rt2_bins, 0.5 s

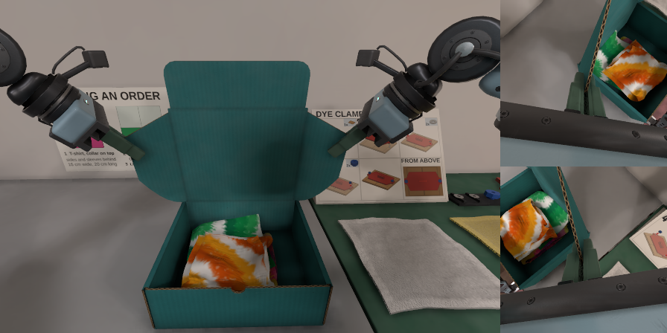R 651 -164 250, 42 50 -75, 86 -48 16, 3. L 639 211 248, 46 -49 -74, -83 -54 -16, 3. Base. Head 0 24. Camera 251 0 391, 91 0 -41, 0 -100 0

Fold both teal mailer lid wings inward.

0 111 140 124 141 125 63 245 112 115 123 115 126 193 245 128 128 128 128 128
